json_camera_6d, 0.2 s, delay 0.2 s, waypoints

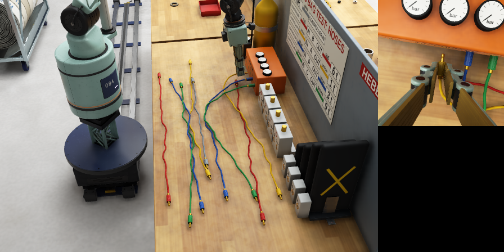R 234 -257 1883, 18 74 65, 10 64 -76, 13. Base. Camera 1895, -4 -76 -65
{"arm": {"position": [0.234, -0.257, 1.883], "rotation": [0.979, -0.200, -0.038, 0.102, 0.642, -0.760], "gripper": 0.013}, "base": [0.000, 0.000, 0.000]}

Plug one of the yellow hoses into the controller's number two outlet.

{"arm": {"position": [0.236, -0.257, 1.883], "rotation": [0.980, -0.189, -0.059, 0.078, 0.642, -0.763], "gripper": 0.001}, "base": [0.000, 0.000, 0.000]}
